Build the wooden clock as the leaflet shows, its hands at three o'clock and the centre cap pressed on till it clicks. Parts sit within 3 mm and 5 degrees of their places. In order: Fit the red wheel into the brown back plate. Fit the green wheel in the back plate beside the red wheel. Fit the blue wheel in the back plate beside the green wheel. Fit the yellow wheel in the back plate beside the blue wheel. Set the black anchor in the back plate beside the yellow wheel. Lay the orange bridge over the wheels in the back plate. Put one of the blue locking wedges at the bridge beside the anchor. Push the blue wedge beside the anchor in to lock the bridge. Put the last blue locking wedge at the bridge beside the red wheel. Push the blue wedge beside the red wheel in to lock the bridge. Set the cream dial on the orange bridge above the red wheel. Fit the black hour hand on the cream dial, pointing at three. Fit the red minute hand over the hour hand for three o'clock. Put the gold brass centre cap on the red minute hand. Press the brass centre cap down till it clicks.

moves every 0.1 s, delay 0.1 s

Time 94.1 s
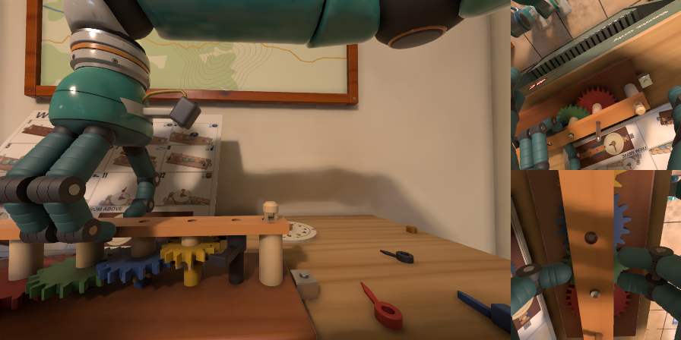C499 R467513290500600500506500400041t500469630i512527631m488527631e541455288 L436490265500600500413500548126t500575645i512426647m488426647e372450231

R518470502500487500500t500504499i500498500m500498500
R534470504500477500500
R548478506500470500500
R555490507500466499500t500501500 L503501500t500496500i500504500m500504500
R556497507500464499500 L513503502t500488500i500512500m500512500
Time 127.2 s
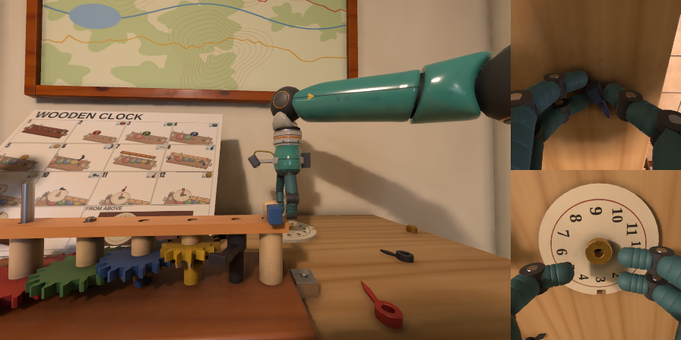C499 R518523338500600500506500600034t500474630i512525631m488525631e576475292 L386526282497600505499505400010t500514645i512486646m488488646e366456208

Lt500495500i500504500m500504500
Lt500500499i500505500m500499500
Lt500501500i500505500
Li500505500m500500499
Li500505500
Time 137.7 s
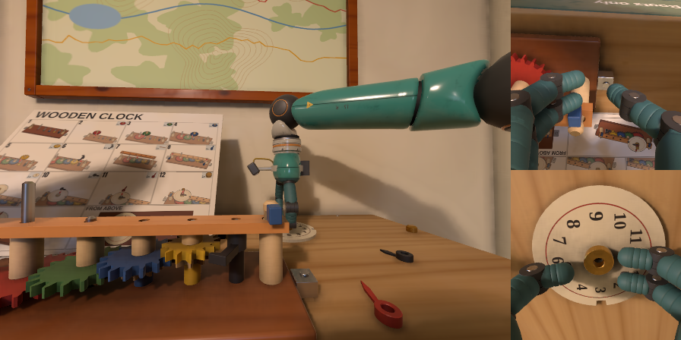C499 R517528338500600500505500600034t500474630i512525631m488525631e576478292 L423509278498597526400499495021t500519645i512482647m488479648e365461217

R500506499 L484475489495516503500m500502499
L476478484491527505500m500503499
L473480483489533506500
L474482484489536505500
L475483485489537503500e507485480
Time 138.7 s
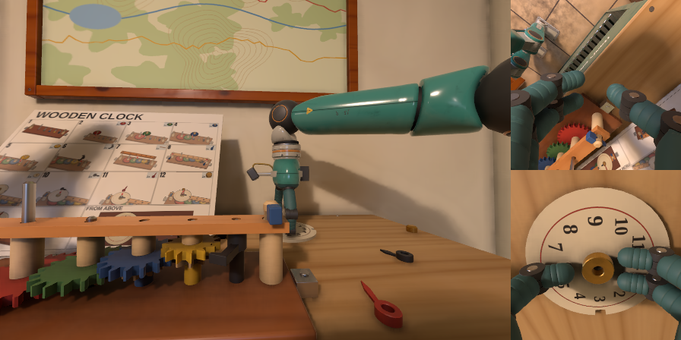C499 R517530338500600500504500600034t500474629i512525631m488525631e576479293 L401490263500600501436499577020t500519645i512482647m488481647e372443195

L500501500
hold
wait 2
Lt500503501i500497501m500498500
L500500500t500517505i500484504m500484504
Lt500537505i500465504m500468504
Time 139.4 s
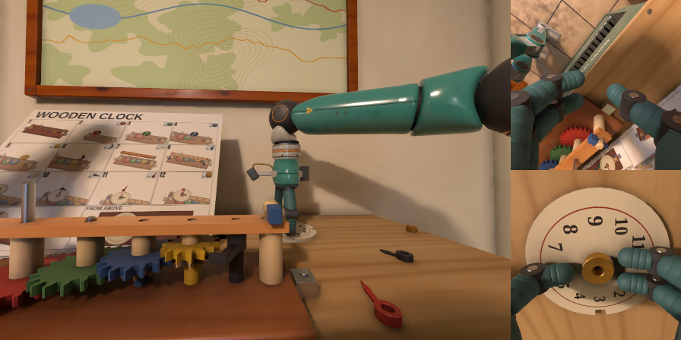C499 R517530338500600500504500600034t500474629i512525631m488525631e576479292 L401490263500600500436499577023t500520646i512481647m488480647e372443195

Lt500545501i500452500m500454500
Lt500538496i500463497m500463497
Lt500523495i500475495m500474495
Lt500513496
Lt500506498
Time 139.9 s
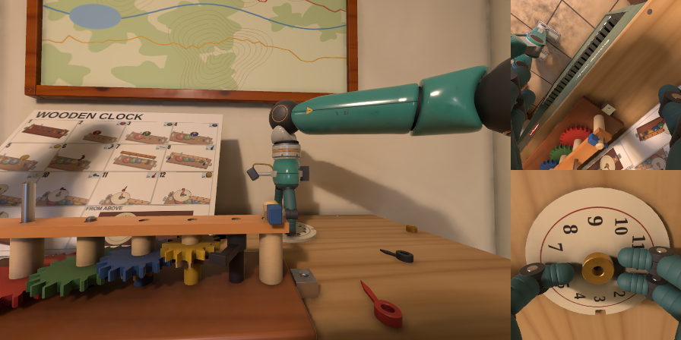C499 R517530338500600500504500600034t500474629i512525631m488525631e576479292 L401490263500600500436499577125t500572647i512429648m488430648e372443195

hold
Lt500500499
R500499501 Lt500499500m500499500
hold
R499499500
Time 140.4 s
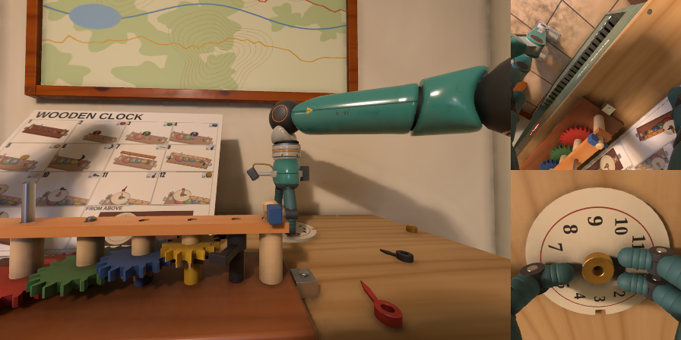C499 R517530338500600500504500600034t500474630i512525631m488525631e576479293 L401490263500600500436499577126t500575645i512426647m488426647e372443195

Rt500504500i500495500m500495500
hold
Rt500504500i500495500m500495500
Rt500503500i500495500m500495500
Ri500495500m500495500
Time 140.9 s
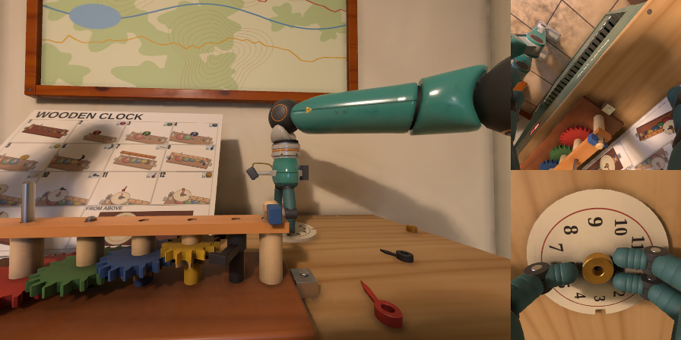C499 R517529338500600500504500600025t500478630i512520631m488520631e576479293 L401490263500600500436499577126t500575646i512426647m488426647e372443195

Rt500503500i500495500m500495500
Rt500503500i500495500m500495500
Rt500499500i500495500m500499500
Rt500501499i500499499m500499499
Rt500503497i500499498m500498498
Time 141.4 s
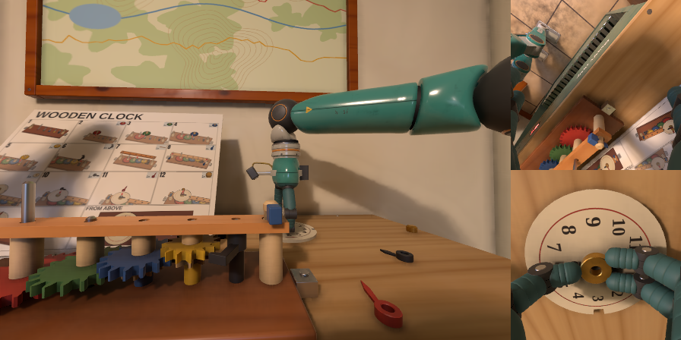C499 R517529338500600500504500600019t500479630i512515631m488516631e576479293 L401490263500600500436499577126t500575646i512426647m488426647e372443195

Rt500503498
Rt500503499i500498499m500497499
R500494500
R500483498
R501472489t500503499
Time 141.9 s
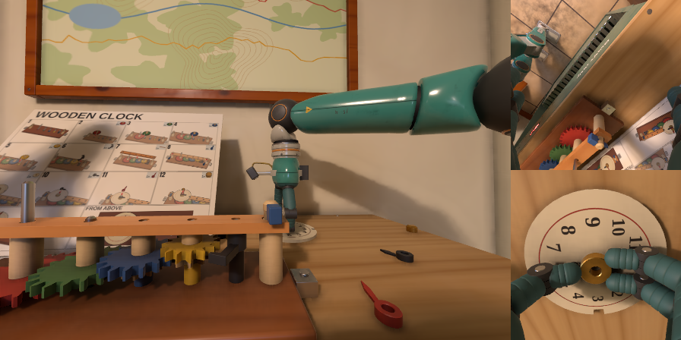C499 R517529338500600500504500600018t500480629i512515630m488515631e576478293 L401490263500600500436500577126t500575646i512426647m488426647e372443195

R501466474500499500500
R502464463500498500500e519477494
R502463457i500497499e520472492
R496465457499499500500t500504499m500497499e512469492
R484469459499498500500e499469494
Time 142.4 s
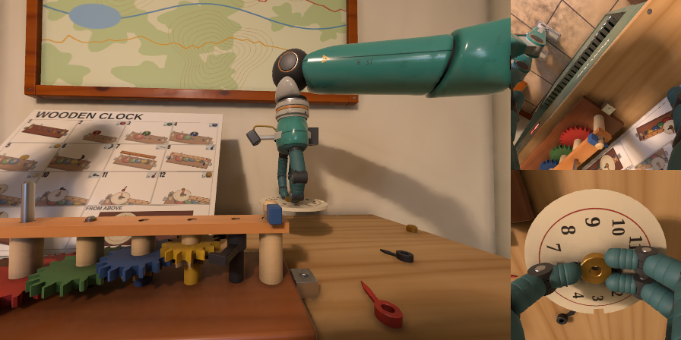C499 R518509321500600501502499600018t500480629i512515631m488515631e584464289 L401490263500600500436499577126t500575646i512426647m488426647e371443195

R469475467499498500500e481477500
R455485477499498500500e464486505
R445493486499498500500
R442495490500498500500
R442497491500498500500
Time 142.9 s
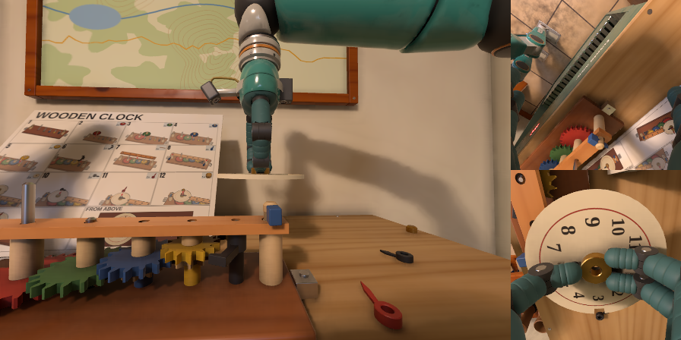C499 R496500308500600500499500600018t500480630i512515631m488516631e564456291 L401490263500600500436500577126t500575646i512426647m488426647e371443195

R443497492
R445497492500498501500
R446498492
R453498493
R464498495501499500500
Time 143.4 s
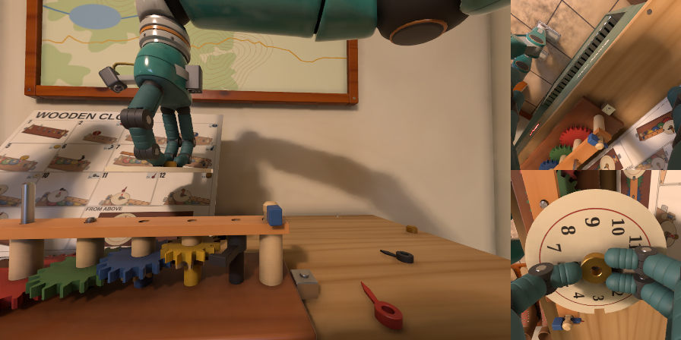C499 R469498304500600499496501600018t500480630i512515631m488516631e540455288 L401490263499600500436499577126t500575646i512426647m488426647e371443195

R478499497
R491500498
hold
hold
R493500494
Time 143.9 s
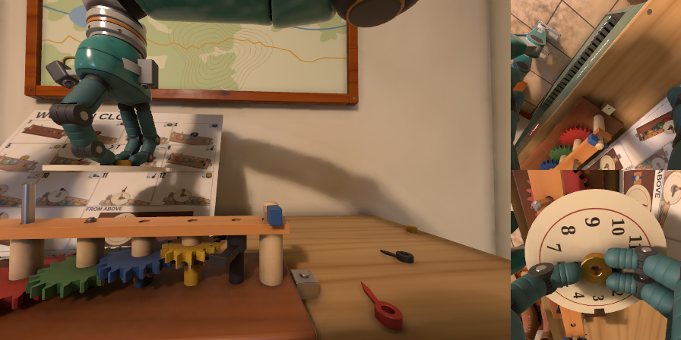C499 R458498302500600500495500600018t500480630i512515631m488516631e529454283 L401490263500600500436499577126t500575646i512426647m488426647e371443195

R486500487
R482501481
R480501478500501500500
R481502479
R484502482
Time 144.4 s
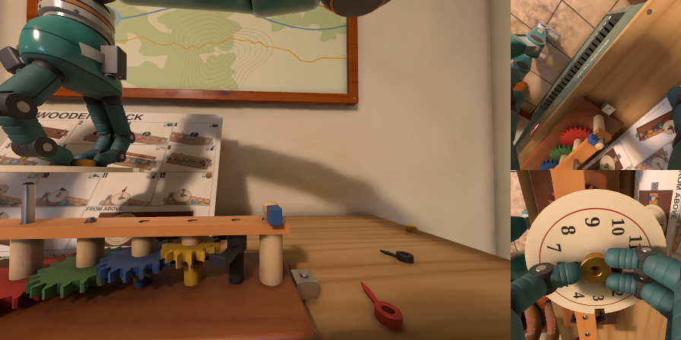C499 R450499293500600500495500600018t500480630i512515631m488516631e521454279 L401490263500600500436499577126t500575646i512426647m488426647e371443195

R490505489
R496507496
R499508500
R500507501
R500505500
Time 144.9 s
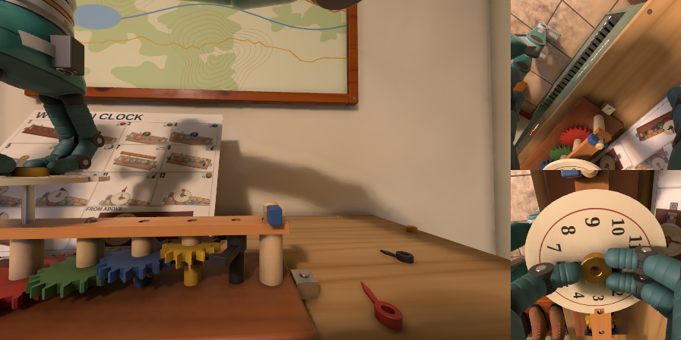C499 R446502290500600500496500600018t500480630i512515631m488516631e519455278 L401490263500600500436500577126t500575646i512426647m488426647e371443195

hold
hold
hold
R500509500
R500517500
R500517500
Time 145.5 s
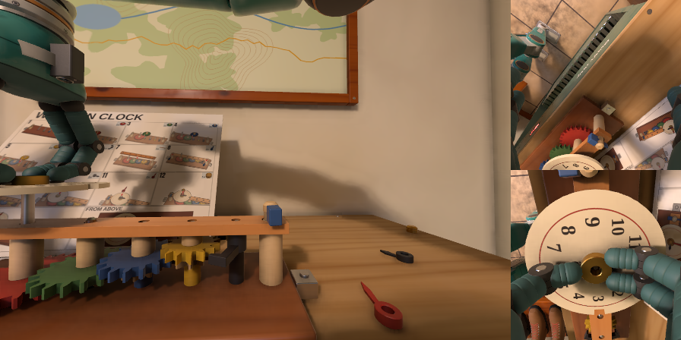C499 R446505290500600500496500600018t500480630i512515631m488516631e519458280 L401490263500600500436499577126t500575646i512426647m488426647e371443195

R500512500
R500509500
R500507500
hold
hold
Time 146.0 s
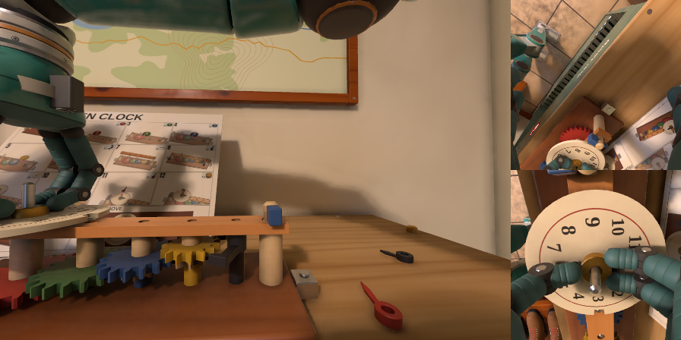C499 R446511289500600500496500600018t500480630i512515631m488516631e520460280 L401490263500600500436499577126t500575646i512426647m488426647e371443195

hold
Rt500502499i500499499m500498499
R500499500t500499500i500499500m500499500
Rt500498500i500502500m500502500
Rt500497500i500503500m500503500
Rt500496500i500505500m500505500
R501498501t500496500i500507500m500506500
R506490501500501500500t500498500
R514484502500503500500t500501500i500502500m500501500
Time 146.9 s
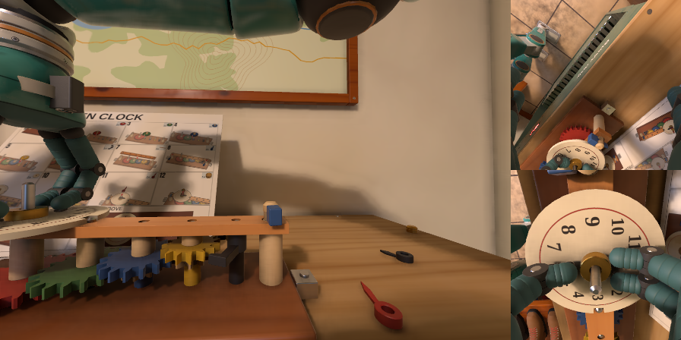C499 R447510290500600500496500600029t500475630i512521631m488521631e521459281 L401490263500600500436500577126t500575646i512426647m488426647e371443195

R531486505500507500500t500502500
R547493509500512500500
R557496511500517500500
R560496511499519500500
R559496510499521500500
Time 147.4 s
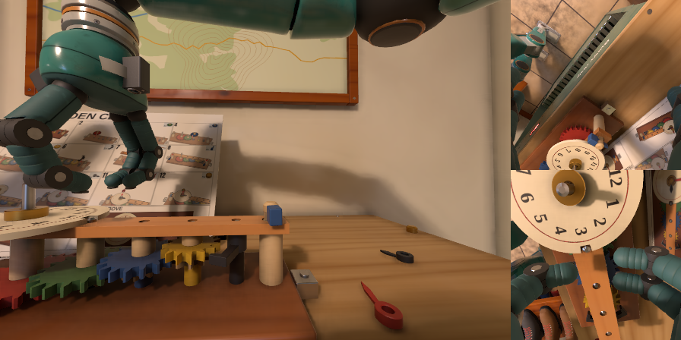C499 R468504294500600501517499599028t500477630i512522631m488521631e546456289 L401490263500600500436500577126t500575646i512426647m488426647e371443195

R559496510499522500500
R559496510500523500500
R559497511500524499500e556495495
R559497511499525499500e554495491
R559496510499525500500e554497487
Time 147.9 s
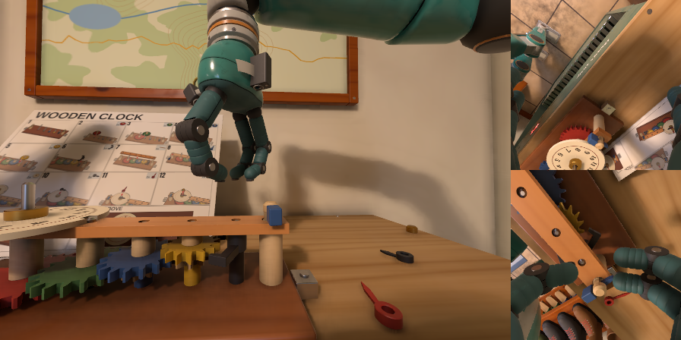C499 R501502299500600501557500582028t500477630i512522631m488521631e577455289 L401490263500600500436500577126t500575646i512426647m488426647e371443195

R559496510499525500500e553498483
R559496511500525500500
R559498510500524500500
R558502510499522499500
R555513510499521499500
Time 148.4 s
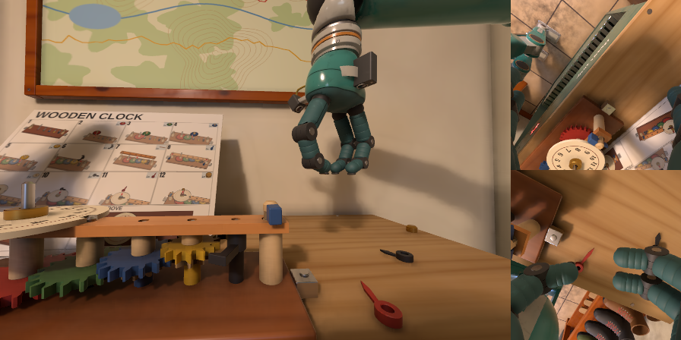C499 R533501305499600500588501548028t500477630i512522631m488521631e605455277 L401490263500600500436499577126t500575646i512426647m488426647e372443195

R549525509500520500500
R536539507500518500500
R522547504500515500500e516515490
R509542502500510499500
R502531501500506499500
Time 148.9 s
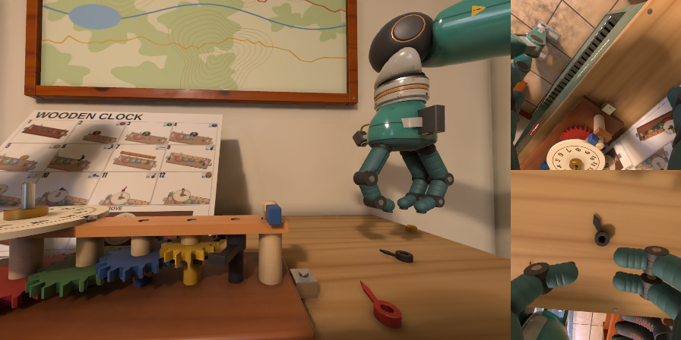C499 R553519308499600499599501516028t500477630i512522631m488521631e617462269 L401490263500600500436500577126t500575646i512426647m488426647e371443195

R499517500
hold
hold
hold
R500508501501501500500
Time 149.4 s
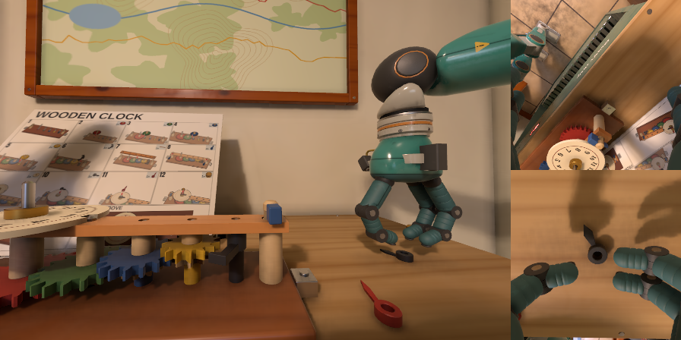C499 R553525308500600499599500513028t500477630i512522631m488521631e617464270 L401490263500600500436499577126t500575646i512426647m488426647e372443195

R500516503501502500500
R500516502
R500511501
R500506500
hold
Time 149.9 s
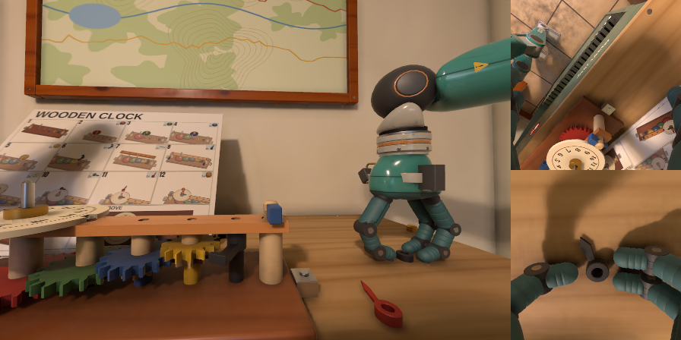C499 R553531309500600500599500511027t500477630i512522631m488521631e617467270 L401490263500600500436499577126t500575646i512426647m488426647e372443195

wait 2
Rt500501500m500501500
R500501500t500504500i500496500m500496500
Rt500505500i500495500m500495500
Ri500495500
Rt500503500i500495500m500495500
Rt500503500i500495500m500495500
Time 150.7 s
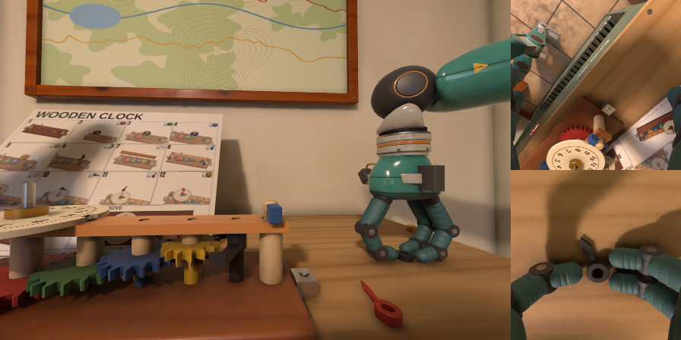C499 R553531309500600500599500511018t500481630i512517631m488517630e617467270 L401490263500600500436500577126t500575646i512426647m488426647e372443195

Ri500495500m500495500
Rt500503500i500495500m500495500
Rt500504500i500495500m500495500
Rt500499500i500495500m500498500
Rt500501499i500499499m500499499
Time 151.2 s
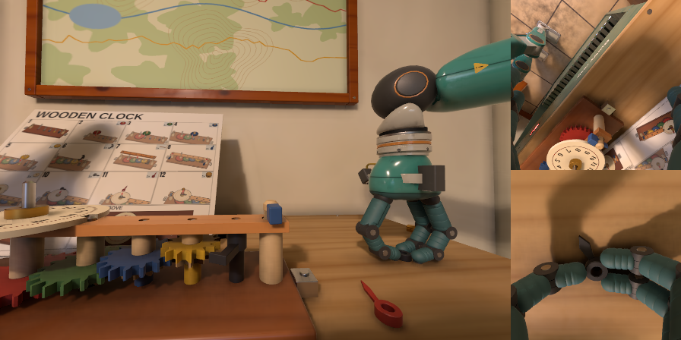C499 R553531309500600500599500511010t500484630i512511631m488511631e617467270 L401490263500600500436499577126t500575646i512426647m488426647e372443195

Rt500502498i500498498m500498498
Rm500499499
R500498500t500504499i500498499m500497499
R500488499500502500500
R498474499500505500500
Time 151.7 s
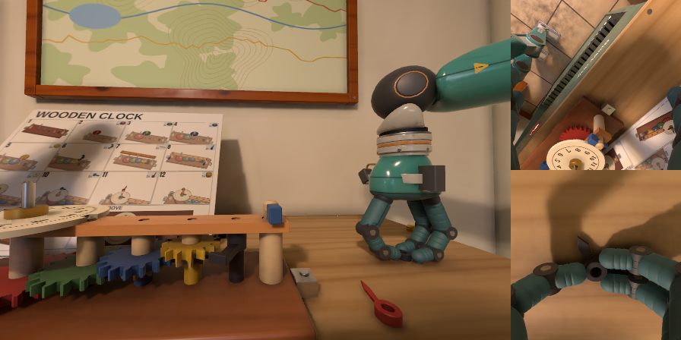C499 R553530309500600500599500511009t500485629i512511630m488511630e617466270 L401490263500600500436500577126t500575646i512426647m488426647e372443195

R492460499499511501500
R484452497499518501500e489478504
R470454495499523500500e478476512
R458461493499525500500
R448471491498527500500
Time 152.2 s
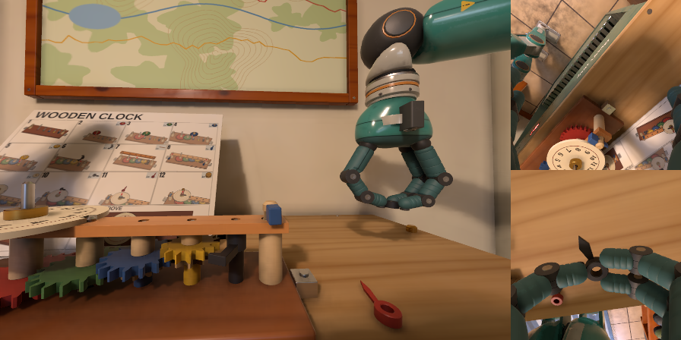C499 R543509307499600499598501481009t500485629i512511631m488511631e608456275 L401490263500600500436499577126t500575646i512426647m488426647e371443195

R445479490498530500500
R442486489499532500500
R441490489499532500500e452484516
R441493489498533500500e450484513
R440495489498534500500e448486510
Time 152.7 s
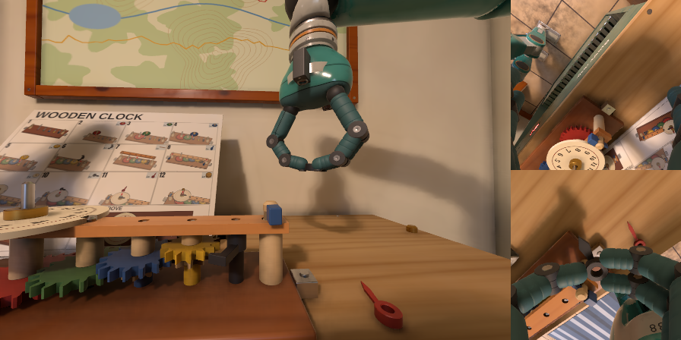C499 R513499302499600497573499431009t500485629i512511631m488511631e582447285 L401490263499600500436499577126t500575646i512426647m488426647e372443195

R440496489498533500500
R440494489499533500500
R441495489499533500500
R440496489499531500500
R440496489498529500500
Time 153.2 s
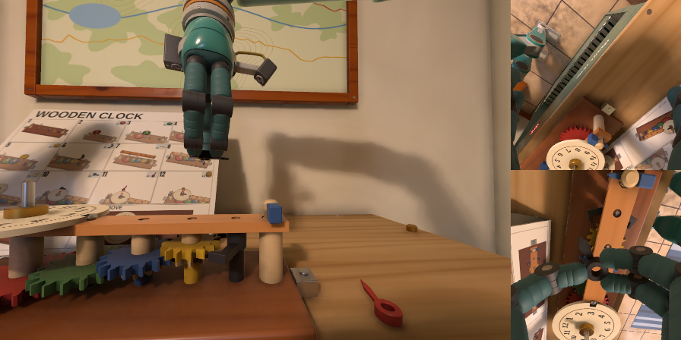C499 R480496296498600495519495402009t500485629i512511631m488511631e552441285 L401489263499600500436499577126t500575646i512426647m488426647e372443195

R441495489498528499500
R443495489499525499500
R447498490499521500500
R461507493500515500500
R478515496500510500500
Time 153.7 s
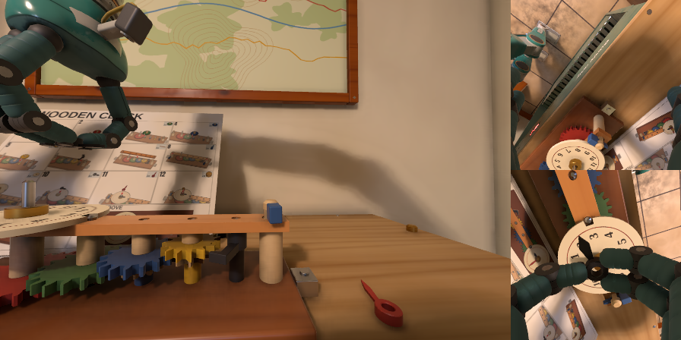C499 R450495290498600493474492404009t500485629i512511631m488511631e522443276 L401490263499600500436499577126t500575646i512426647m488426647e372443195

R492511500500505501500
R499504501
hold
hold
R500505500
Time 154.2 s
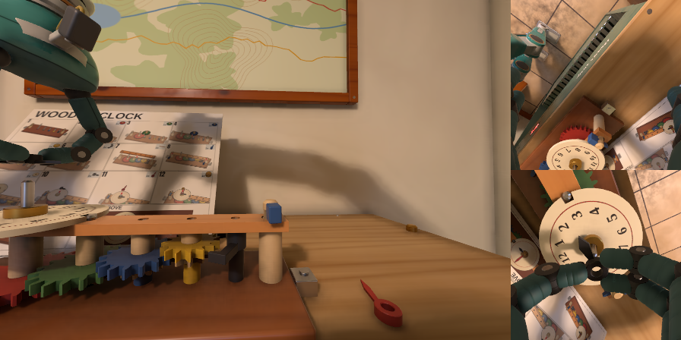C499 R446498289497600493467492406009t500485629i512511631m488511631e521444276 L401489263500600500436499577126t500575646i512426647m488426647e372443195

R500510501499501500500
R500510501
R500507500
R500506500
R500506500
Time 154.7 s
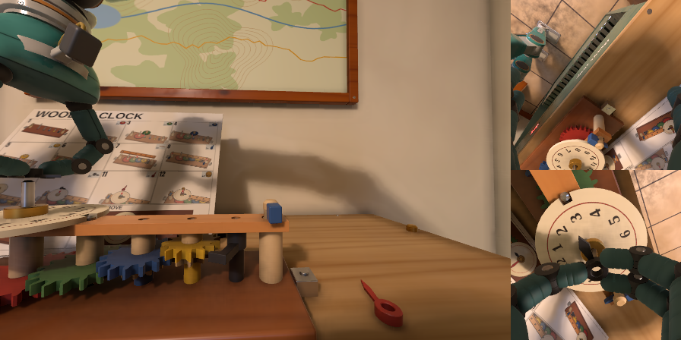C499 R446502289497600492467492406009t500485629i512511631m488511631e521446276 L401489263500600500436500577126t500575646i512426647m488426647e372443195

R500504500
hold
hold
R500507500
R500512500
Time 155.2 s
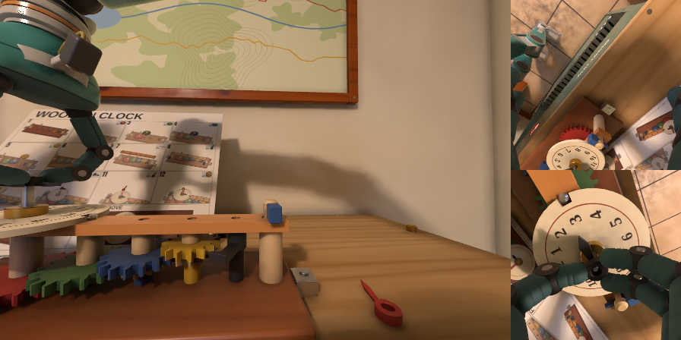C499 R446505289497600492467492406009t500485629i512511631m488511631e521447277 L401489263500600500436499577126t500575646i512426647m488426647e372443195

R500512500
R500508500
Rt500502499i500497498m500496497
hold
hold
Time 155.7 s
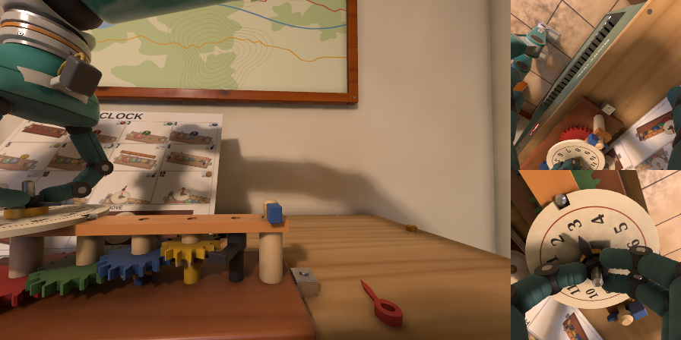C499 R446509289497600492467492406009t500485629i512511630m488511630e521449278 L401489263500600500436499577126t500575646i512426647m488426647e372443195

Rt500501499i500498499m500498499
Rt500501500i500500501m500500501
Rt500499500i500502500m500502501
Rt500497500i500503500m500504500
Rt500496500i500504500m500505500
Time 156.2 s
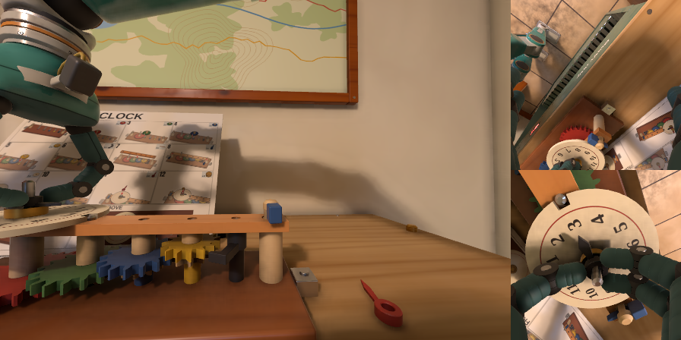C499 R446508289497600492467492406012t500483629i512513631m488512631e521449278 L401489263500600500436499577126t500575646i512426647m488426647e372443195

Rt500493500i500509500m500509500
Rt500495500
Rt500497500
hold
hold
